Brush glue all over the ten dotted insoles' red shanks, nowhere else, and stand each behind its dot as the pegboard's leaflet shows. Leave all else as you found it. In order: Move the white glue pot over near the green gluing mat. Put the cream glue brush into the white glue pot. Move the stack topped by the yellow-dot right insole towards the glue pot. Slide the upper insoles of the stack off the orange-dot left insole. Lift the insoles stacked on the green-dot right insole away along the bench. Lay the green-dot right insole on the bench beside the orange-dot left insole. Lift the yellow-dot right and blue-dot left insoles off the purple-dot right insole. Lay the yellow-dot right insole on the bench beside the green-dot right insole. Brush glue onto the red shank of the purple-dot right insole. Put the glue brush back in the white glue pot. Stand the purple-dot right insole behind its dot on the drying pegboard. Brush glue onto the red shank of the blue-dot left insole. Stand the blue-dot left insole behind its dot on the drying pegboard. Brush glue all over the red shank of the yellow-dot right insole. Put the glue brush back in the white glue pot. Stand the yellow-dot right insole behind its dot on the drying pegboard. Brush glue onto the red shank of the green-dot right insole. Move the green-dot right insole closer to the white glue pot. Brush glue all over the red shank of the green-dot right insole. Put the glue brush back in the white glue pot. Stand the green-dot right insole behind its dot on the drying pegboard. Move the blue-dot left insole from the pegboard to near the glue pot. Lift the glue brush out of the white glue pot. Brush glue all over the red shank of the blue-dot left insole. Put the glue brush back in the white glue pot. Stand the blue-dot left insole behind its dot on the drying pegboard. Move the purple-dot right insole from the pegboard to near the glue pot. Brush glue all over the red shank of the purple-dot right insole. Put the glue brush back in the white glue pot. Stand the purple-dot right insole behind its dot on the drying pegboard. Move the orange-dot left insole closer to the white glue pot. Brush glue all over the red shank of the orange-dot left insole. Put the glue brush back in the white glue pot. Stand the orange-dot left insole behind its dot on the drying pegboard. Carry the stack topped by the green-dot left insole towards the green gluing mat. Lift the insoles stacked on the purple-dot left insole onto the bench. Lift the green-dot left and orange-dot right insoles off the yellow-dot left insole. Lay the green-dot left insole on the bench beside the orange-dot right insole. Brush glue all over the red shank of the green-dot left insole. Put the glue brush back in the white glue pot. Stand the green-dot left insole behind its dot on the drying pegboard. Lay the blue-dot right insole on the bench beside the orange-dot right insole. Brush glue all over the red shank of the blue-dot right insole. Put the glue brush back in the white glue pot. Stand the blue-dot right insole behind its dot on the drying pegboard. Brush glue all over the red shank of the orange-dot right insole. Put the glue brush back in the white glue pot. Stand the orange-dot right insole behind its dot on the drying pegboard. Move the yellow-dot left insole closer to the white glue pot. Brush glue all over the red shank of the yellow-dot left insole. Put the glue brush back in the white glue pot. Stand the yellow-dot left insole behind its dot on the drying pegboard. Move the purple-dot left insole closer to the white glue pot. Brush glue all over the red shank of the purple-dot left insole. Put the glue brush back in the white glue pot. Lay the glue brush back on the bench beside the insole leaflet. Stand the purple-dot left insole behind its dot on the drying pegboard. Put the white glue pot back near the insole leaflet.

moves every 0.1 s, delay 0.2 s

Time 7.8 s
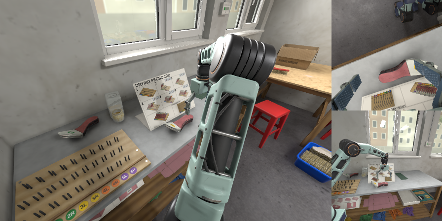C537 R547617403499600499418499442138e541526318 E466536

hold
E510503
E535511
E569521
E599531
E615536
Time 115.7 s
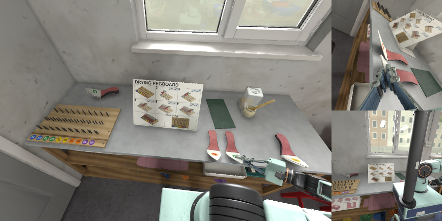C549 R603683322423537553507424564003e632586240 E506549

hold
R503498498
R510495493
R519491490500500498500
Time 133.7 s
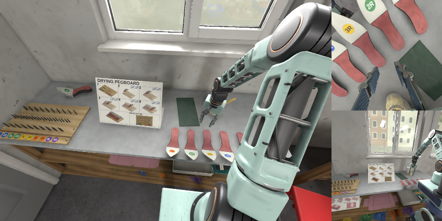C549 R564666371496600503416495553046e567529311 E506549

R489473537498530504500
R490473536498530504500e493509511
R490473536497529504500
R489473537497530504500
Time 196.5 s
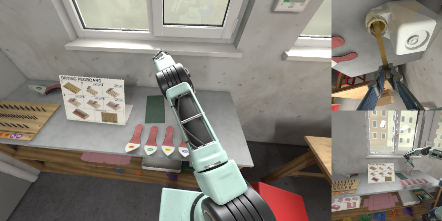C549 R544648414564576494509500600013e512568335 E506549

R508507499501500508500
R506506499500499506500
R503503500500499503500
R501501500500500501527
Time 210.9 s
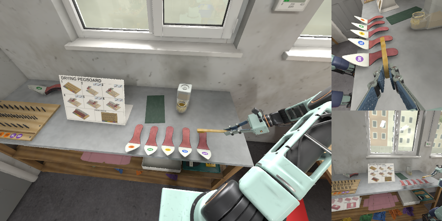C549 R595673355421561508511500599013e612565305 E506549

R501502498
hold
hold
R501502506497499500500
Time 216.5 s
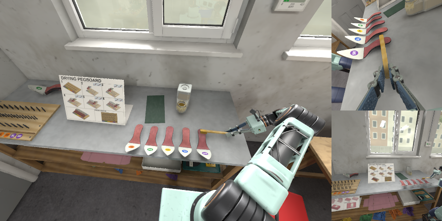C549 R600685362418557495508520598013e610591315 E506549

R512499498
R518500497
R516500498
R503500500
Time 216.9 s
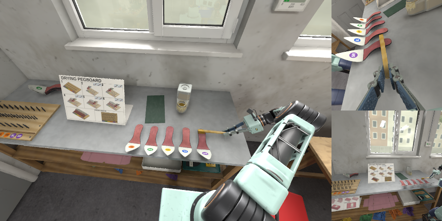C549 R599685362419558495509521597013e609590315 E506549

R489500502
R481500503500499499500
R483500502
R497500500
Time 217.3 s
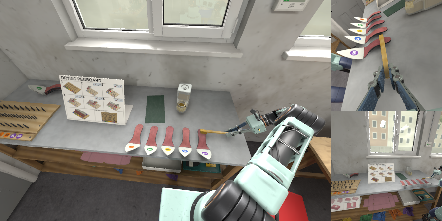C549 R600685362418558495509521597013e610591315 E506549

R512500498
R519500497
R517500498
R503500500
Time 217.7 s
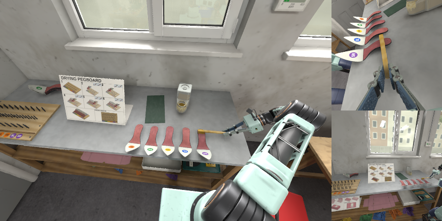C549 R599685362419558494508521597013e609589316 E506549

R490500501
R489500501500500499500
hold
R500500500
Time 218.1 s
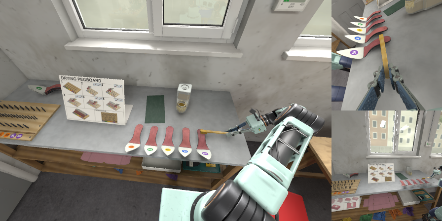C549 R601685362419558494508521597013e610591315 E506549

hold
hold
hold
R495497495506496500500
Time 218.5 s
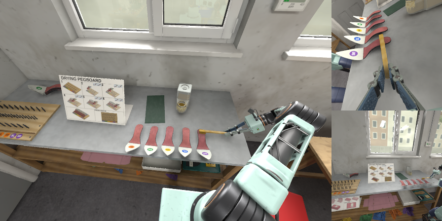C549 R600685362419559494508521597013e609589315 E506549

R491494489513493499500
R493494481519495498500
R497498476522498499500
R499501477520500499500
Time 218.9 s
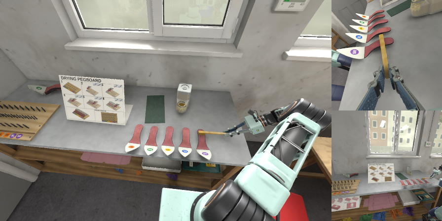C549 R598684361420559495504514599013e610583314 E506549

R499503482514500499500e515488473
R500503491507500500500
R500503499502500500500
R492502502
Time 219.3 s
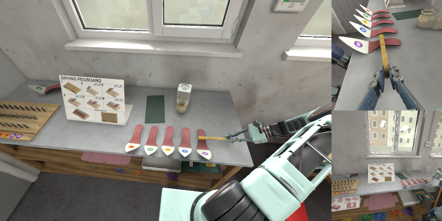C549 R597684351421560512502482598013e617572301 E506549

R486501501
R497500500500500499500
R512499499
R519500499
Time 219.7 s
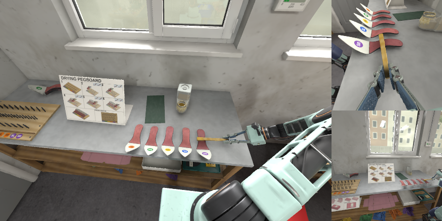C549 R594685350421560513502481598013e617571300 E506549

R517500499
R503500500
R488500501
R481500501
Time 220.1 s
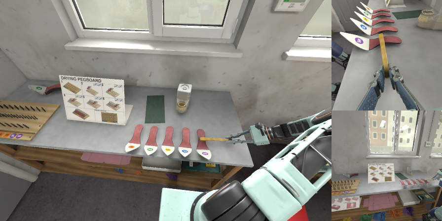C549 R600685350421560513502481598013e618574300 E506549

R483500501
R498500500
R512500499
R519500499500500500500
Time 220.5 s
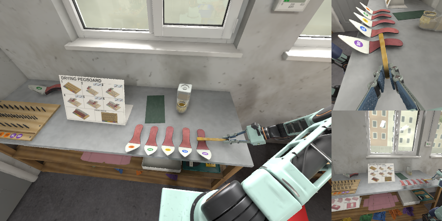C549 R594685350422561514502481598013e617571301 E506549

R516500499
R503500500
R488500501500501499500
R481500501
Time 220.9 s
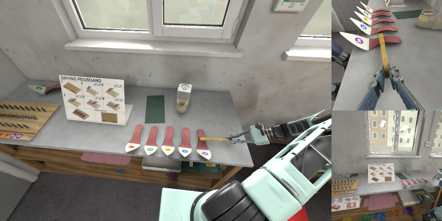C549 R600685350422561513502481598013e618573300 E506549

R483500501
R498500500
R512500499
R519500498
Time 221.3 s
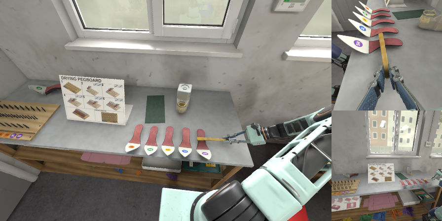C549 R594685350422562514502480598013e617570301 E506549

R516500499500500500500
R502500500
R488500501
R481500502500500499500
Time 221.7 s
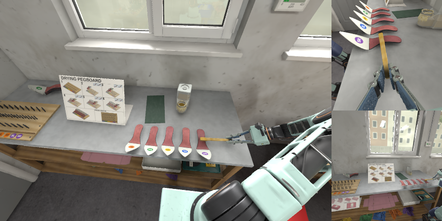C549 R600685350422561514502480598013e618572300 E506549

R484500501
R497499500
R512499499
R519500498
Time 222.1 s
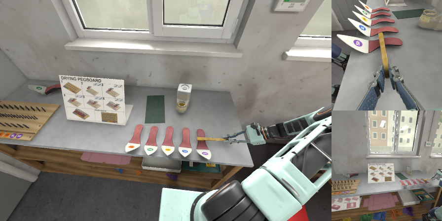C549 R594685350423562514502481598013e616569301 E506549

R517500499
R502500500
R488500501
R481500502
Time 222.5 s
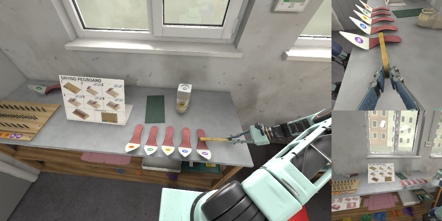C549 R600685350423562514502481598013e617572300 E506549

R484500501
R497500500
R512499499500500500500
R519500498
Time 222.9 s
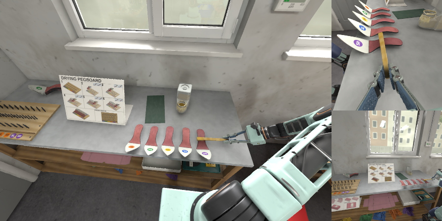C549 R594685350423562514502481598013e616569301 E506549

R517500499500500499500
R502500500
R488500501
R481500502
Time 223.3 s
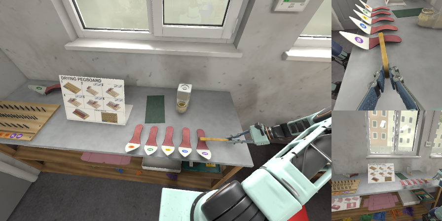C549 R600685350423563514502481598013e617571300 E506549

R484500501
R498500500
R512500499
R519500499
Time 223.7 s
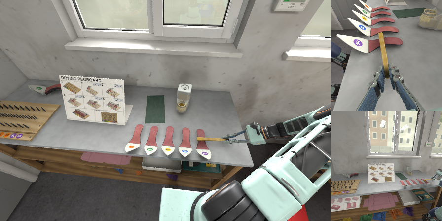C549 R594685350424563514502481598013e616568301 E506549

R516500499
R502500499
R488500500
R482500502500500499500
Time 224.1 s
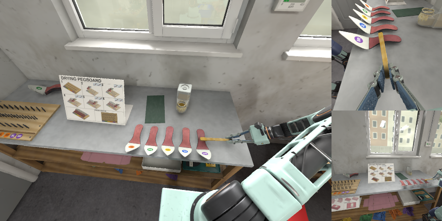C549 R600685350424563514502481598013e617571300 E506549

R483500502
R497499500
R512499499
R519500498500501500500
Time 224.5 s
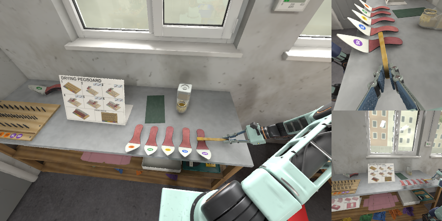C549 R594685350424564514502481598013e616568301 E506549

R517501499
R503500500
R488500501
R480500501
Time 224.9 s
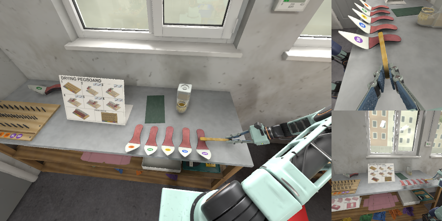C549 R599685350424564514502481598013e617570300 E506549

R483500501
R498500500500500499500
R512499499
R519499499
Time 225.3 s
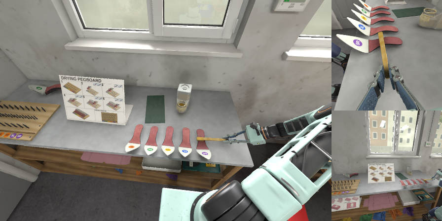C549 R594685350425564515502481598013e616567301 E506549

R516501499
R503501500
R489500501
R481499501
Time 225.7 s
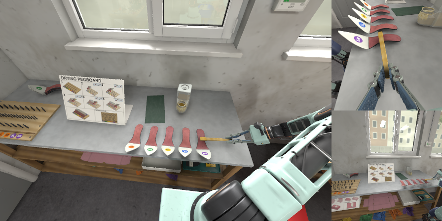C549 R600685350425564514502481598013e617569300 E506549

R483500501
R497500500
R512499499500500500500e504504496
R519500499e506508495
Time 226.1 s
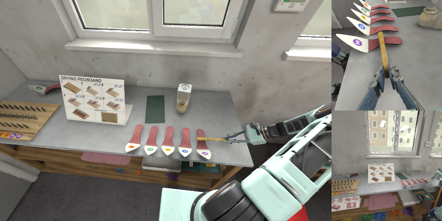C549 R594685350425565515502481598013e615567301 E506549

R516500499
R502500500
R490500501500500499500
R489500501
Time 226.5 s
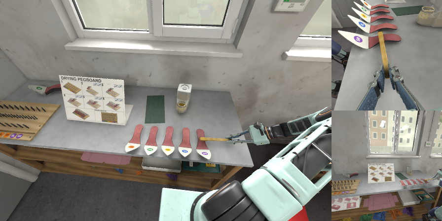C549 R600685350425565515502481598013e617569300 E506549

hold
hold
hold
hold
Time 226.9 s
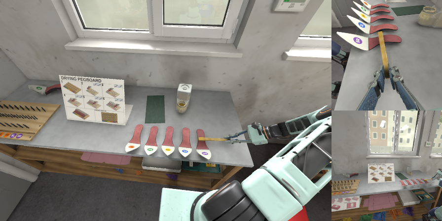C549 R597685350426565515502481598013e616567300 E506549

R498495497
R495492493501499500500
R490498484502499500500
R485506476502498500500
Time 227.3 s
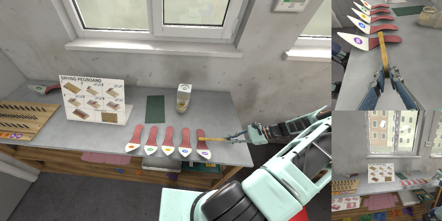C549 R596684350426565514502481598013e616566300 E506549

R486507477502498501500
R490505484
R495505493
R498505498500500499500
